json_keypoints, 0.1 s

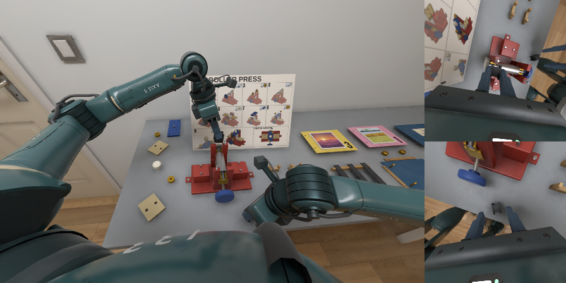R 308 -25 73, 16 25 -95, 82 -57 -1, 47. L 470 132 170, 1 -32 -95, -90 -43 13, 19. Base. Camera 107 27 497, 68 23 -70, 32 -95 0
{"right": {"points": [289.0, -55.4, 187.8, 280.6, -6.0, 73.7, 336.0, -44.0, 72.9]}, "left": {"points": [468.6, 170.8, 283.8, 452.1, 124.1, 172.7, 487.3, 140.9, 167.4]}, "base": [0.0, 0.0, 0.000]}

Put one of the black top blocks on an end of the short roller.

{"right": {"points": [289.2, -55.2, 187.9, 280.8, -5.8, 73.9, 336.2, -43.8, 73.1]}, "left": {"points": [467.8, 169.4, 278.1, 459.6, 125.1, 166.4, 478.0, 133.3, 163.6]}}
